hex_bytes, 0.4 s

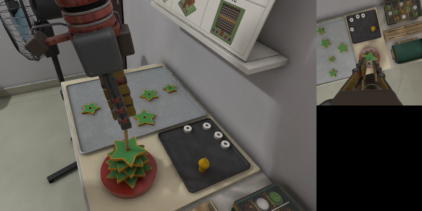R -55 282 295, 17 99 4, 22 0 -97, 20. Camera 497, 3 65 76, 100 -4 0

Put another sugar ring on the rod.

782809AED800800800DCB
